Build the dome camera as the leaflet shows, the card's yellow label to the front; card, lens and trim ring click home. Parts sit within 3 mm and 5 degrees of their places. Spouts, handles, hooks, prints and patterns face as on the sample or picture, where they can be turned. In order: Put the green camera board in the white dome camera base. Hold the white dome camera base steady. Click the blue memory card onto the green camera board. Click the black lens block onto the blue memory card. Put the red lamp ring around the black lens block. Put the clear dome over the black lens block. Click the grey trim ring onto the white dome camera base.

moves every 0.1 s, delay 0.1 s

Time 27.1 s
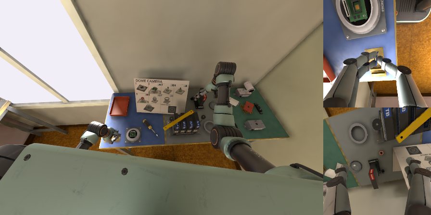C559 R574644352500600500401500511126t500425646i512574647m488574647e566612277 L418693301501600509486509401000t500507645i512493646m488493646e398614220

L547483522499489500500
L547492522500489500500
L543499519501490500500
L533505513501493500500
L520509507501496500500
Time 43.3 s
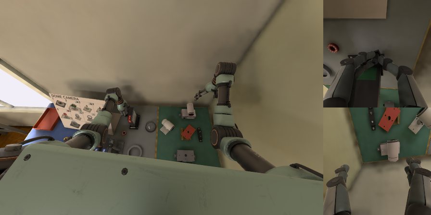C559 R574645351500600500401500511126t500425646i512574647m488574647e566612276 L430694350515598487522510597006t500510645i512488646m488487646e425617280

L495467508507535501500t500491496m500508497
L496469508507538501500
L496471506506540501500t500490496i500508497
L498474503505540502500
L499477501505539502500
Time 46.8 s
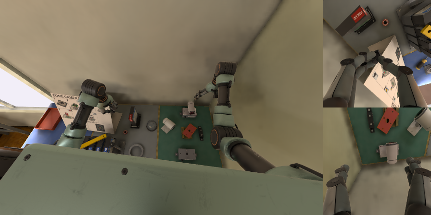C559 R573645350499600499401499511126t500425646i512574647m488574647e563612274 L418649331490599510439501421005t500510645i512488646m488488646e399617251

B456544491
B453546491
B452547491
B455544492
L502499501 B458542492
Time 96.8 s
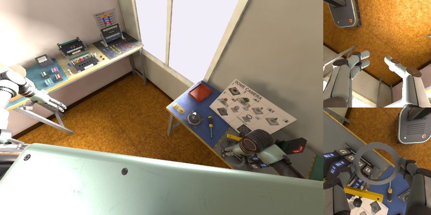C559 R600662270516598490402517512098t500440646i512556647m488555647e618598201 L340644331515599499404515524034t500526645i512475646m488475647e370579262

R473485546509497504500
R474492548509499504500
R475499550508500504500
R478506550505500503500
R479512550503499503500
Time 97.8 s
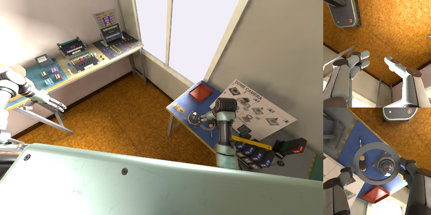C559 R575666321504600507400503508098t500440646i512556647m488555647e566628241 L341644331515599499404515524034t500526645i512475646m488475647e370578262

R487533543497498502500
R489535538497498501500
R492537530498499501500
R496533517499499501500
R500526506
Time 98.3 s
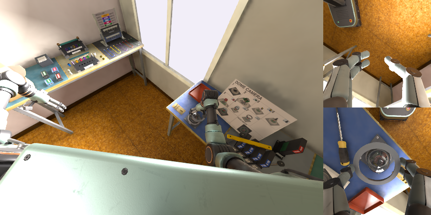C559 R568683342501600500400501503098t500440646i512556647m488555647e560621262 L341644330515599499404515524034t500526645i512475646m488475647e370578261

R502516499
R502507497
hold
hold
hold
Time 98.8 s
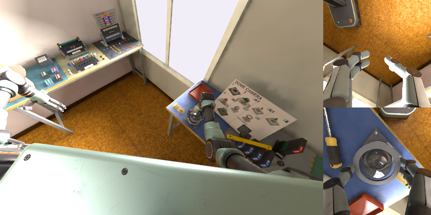C559 R568691344501600500400501503098t500440646i512556647m488555647e561620266 L340644330515599499404515524034t500526645i512475646m488475647e370578261

hold
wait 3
R501499499
hold
hold
R500505500499500499500
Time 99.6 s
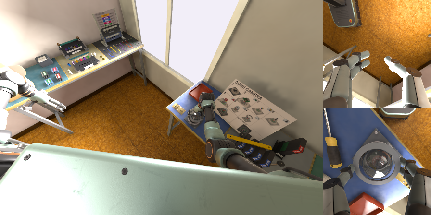C559 R568691344501600500400501503098t500440646i512556647m488555647e561620265 L340644330515599499404515524034t500526645i512475646m488475647e370578261

R500512500498500498500
R500516500498500499500
R500516500
R501515499
R501513498
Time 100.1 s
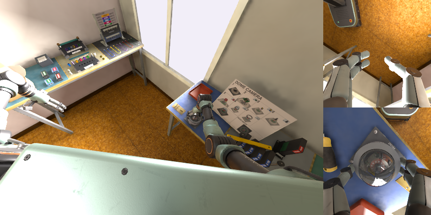C559 R567698344502600497400502503098t500440646i512556647m488555647e561618269 L340644330515599499404515524034t500526645i512475646m488475647e370578261

R501507498
hold
hold
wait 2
R501502499t500524500i500482500m500481500
R501505499t500533498i500475499m500474499
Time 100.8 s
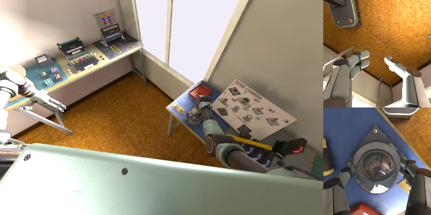C559 R567701344502600498400502503098t500441646i512556647m488555647e561617270 L340644330515599499404515524034t500526645i512475646m488475647e370578261

R501506499t500533498i500474499m500473499
R501506498t500534497i500473499m500472499
R501509498
R501511498m500473499
hold
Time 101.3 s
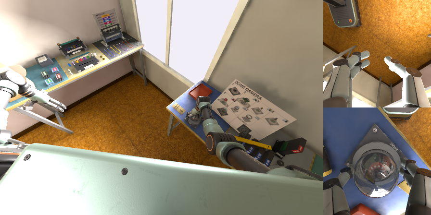C559 R568703346502600498400502503097t500441645i512555647m488554646e562616273 L341644331515599499404515524034t500526645i512475646m488475647e371578262

hold
hold
R501504498
R501499498
R501498498
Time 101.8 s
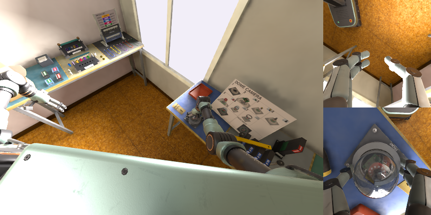C559 R568703345502600498400502503097t500440645i512554647m488554646e562616273 L341644331515599499404515524034t500526645i512475646m488475647e371579263

hold
hold
hold
Rt500518501i500487500m500487500
R501500499t500501500i500500501m500500501
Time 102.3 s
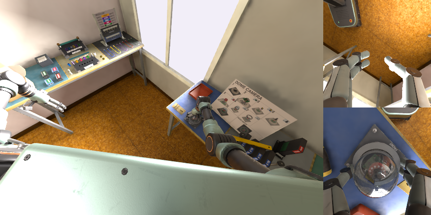C559 R567703344502600498400502503097t500440645i512554647m488554646e561616271 L341644330515599499404515524034t500526645i512475646m488475647e370578261

Rt500499500i500502500m500501500
Rt500497500i500502500m500502500
Rt500497500i500503500m500503500
Rt500494500i500507500m500507500
Ri500508500m500509500
Rt500498501i500505500m500506500
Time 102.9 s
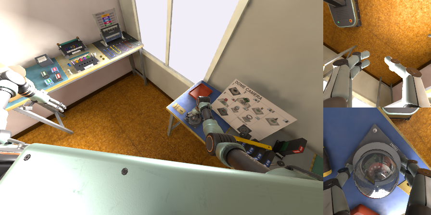C559 R567703344502600498400502503110t500434645i512561647m488561647e561616271 L340644330515599499404515524034t500526645i512475646m488475647e370578261

R501498498t500501501
R501495498
R501487498
R501477499
R500466499
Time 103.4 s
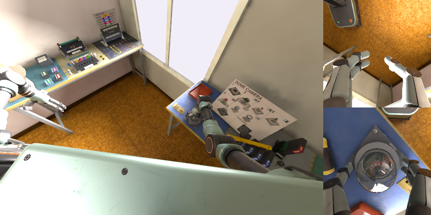C559 R568700344502600498400502503114t500434645i512564647m488565646e561617270 L340644330515599499404515524034t500526645i512475646m488475647e370578261

R500456499
R501454498
R501456499
R501465499
R501475499
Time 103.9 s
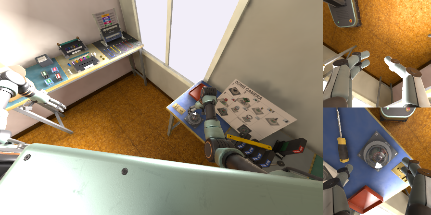C559 R567678344502600498400502503114t500434645i512564647m488565646e560620266 L340644330515599499404515524034t500526645i512475646m488475647e370578261

R501487499
hold
hold
hold
hold
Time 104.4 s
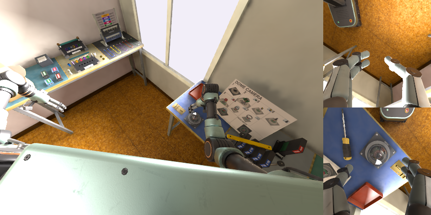C559 R567673344502600498400502503114t500434645i512564647m488565646e559619266 L341644330515599499404515524034t500526645i512475646m488475647e370578261

hold
hold
hold
hold
hold
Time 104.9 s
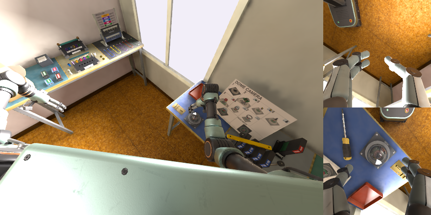C559 R567674344502600498400502503114t500434645i512564647m488565646e559619266 L340644330515599499404515524034t500526645i512475646m488475647e370578261

done
